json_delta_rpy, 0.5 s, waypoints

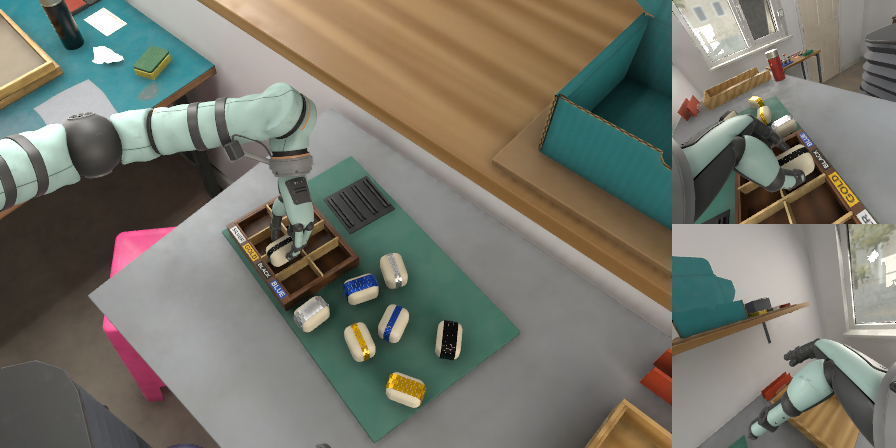R 452 -254 400, 69 56 -45, 67 -73 12, 81, tips 13 -10 103, 18 89 104, 3 90 105. L 506 174 69, -43 -6 -90, -16 99 1, 18, tips 13 -18 105, 13 -59 105, 6 -37 58. Base. Camera 406 -331 863, 20 52 -83, 90 -43 -6

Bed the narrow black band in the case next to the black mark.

{"right": {"position": {"x": 0.1, "y": -0.1, "z": 0.0}, "rotation": {"roll": 0.0, "pitch": -0.1, "yaw": 0.0}}, "left": {"position": {"x": 0.3, "y": -0.5, "z": -22.8}, "rotation": {"roll": 0.6, "pitch": 0.0, "yaw": 0.0}, "grip": 0.03, "thumb": {"thumb_x": 0.4, "thumb_y": -3.4, "thumb_z": -0.4}, "index": {"index_x": 0.4, "index_y": 3.7, "index_z": -0.6}, "middle": {"middle_x": 0.0, "middle_y": 0.0, "middle_z": 0.4}}, "base": {"forward": 0.1, "left": -0.1, "turn_left": 0.0}}
